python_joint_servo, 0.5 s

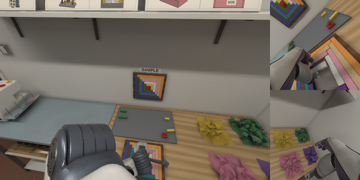R joints 105 10 -74 81 -113 97 -114, 595 35 522, 0 0 -100, 100 0 0, 96, tips 15 -12 123, 21 106 124, 4 106 125, -13 107 122, -28 104 102. L joints -32 12 -3 129 -28 -80 62, 300 328 41, -2 7 -100, -62 -79 -4, 5, tips 15 -34 124, 16 -62 125, 7 -45 62, -10 -42 56, -22 -42 51. Torso joints 791. Base. Camera 95 75 739, 42 70 -58, 86 -52 0
right.servo_j([1.831, 0.174, -1.295, 1.413, -1.981, 1.701, -1.982])
right.gripper.move(0.096)
right.move_thumb(0.015, -0.012, 0.123)
right.move_index(0.021, 0.106, 0.124)
right.move_middle(0.004, 0.106, 0.125)
right.move_ring(-0.013, 0.107, 0.122)
right.move_little(-0.028, 0.104, 0.102)
left.servo_j([-0.554, 0.208, -0.054, 2.249, -0.483, -1.394, 1.081])
left.gripper.move(0.005)
left.move_thumb(0.015, -0.034, 0.124)
left.move_index(0.016, -0.062, 0.125)
left.move_middle(0.007, -0.045, 0.062)
left.move_ring(-0.010, -0.042, 0.056)
left.move_little(-0.022, -0.042, 0.051)
torso.move(0.791)
base.move(0.000, 0.000, 0.000)

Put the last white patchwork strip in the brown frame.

right.servo_j([1.831, 0.174, -1.295, 1.413, -1.981, 1.700, -1.983])
left.servo_j([-0.582, 0.208, -0.037, 2.225, -0.459, -1.308, 1.124])
left.gripper.move(0.000)
left.move_thumb(0.017, -0.044, 0.120)
left.move_index(0.017, -0.051, 0.121)
left.move_ring(-0.010, -0.042, 0.057)
left.move_little(-0.021, -0.042, 0.051)
